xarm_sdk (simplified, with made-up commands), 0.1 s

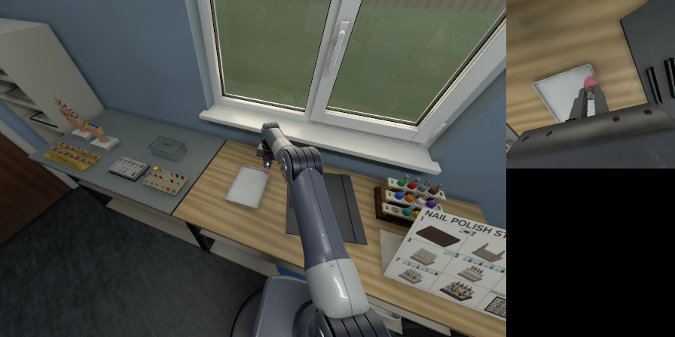R 650 318 102, 1 1 -100, -3 -100 -1, 14. Base. Camera 16 181 810, 63 21 -75, 32 -95 0
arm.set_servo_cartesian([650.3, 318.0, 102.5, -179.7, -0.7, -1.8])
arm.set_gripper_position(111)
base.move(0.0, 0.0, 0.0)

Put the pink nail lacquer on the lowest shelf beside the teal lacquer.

arm.set_servo_cartesian([635.5, 283.4, 120.9, -179.7, -0.5, -1.8])
arm.set_gripper_position(73)
